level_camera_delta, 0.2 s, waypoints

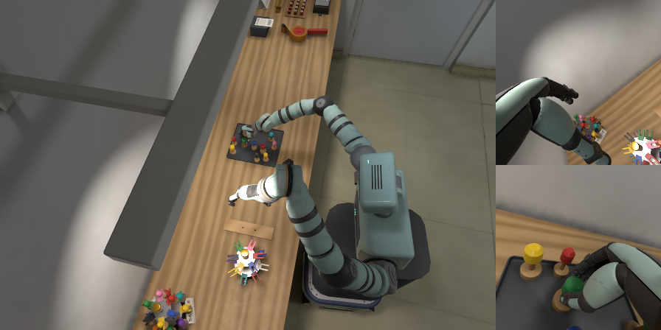R -104 1437 974, -26 93 -27, -72 0 69, 21, tips 13 21 104, 18 53 105, 4 55 105. L -41 858 366, 0 100 0, 99 0 -11, 81, tips 13 10 103, 18 -89 104, 3 -90 105. Base. Camera 1498, -5 87 49, 100 6 0

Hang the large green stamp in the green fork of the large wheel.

R500488497501499500485t501512497i499494498m500495499 L500500500
